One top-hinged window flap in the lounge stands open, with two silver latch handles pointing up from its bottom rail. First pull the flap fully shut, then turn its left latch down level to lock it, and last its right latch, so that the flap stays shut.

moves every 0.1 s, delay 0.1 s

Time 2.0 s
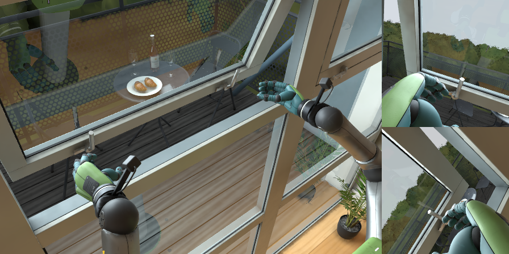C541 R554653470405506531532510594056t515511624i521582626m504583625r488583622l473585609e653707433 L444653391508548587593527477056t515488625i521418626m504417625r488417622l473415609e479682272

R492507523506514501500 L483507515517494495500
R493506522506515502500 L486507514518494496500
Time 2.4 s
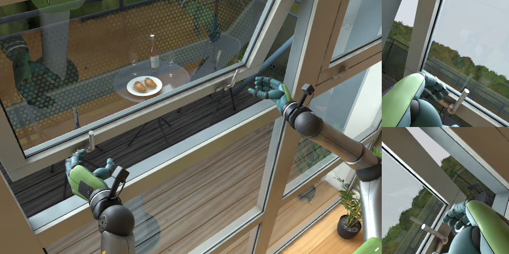C541 R552655480413501549549503587056t515511624i521582626m504583625r488583622l473585609e648708435 L438655397503527596596525490056t515488625i521418626m504417625r488417622l473415609e477685272

R491504513507514501500 L494505513517495495500
R492503511506513501500 L495504511516495496500
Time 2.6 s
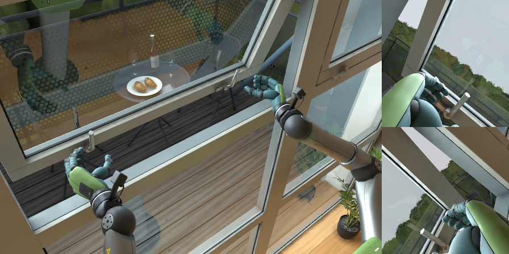C541 R550656484420497559560498580056t515511624i521582626m504583625r488583622l473585609e642708435 L436656401499512599598522498056t515488625i521418626m504417625r488417622l473415609e475688275

R494501507505511502500e485495500 L497502508514496497500
R495500504503507501500 L499501505510497497500
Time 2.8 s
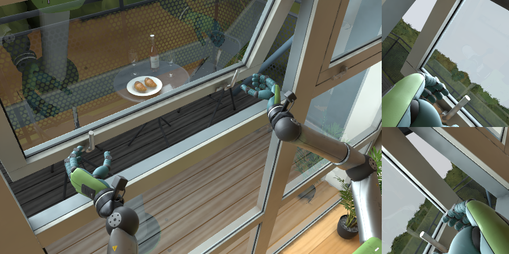C541 R549657486424494565565496576056t515511624i521582626m504583625r488583622l473585609e640707436 L435656402497504600598520502056t515488625i521418626m504417625r488417622l473415609e474690277

R497499501502504500500 L500500502506499498500
hold
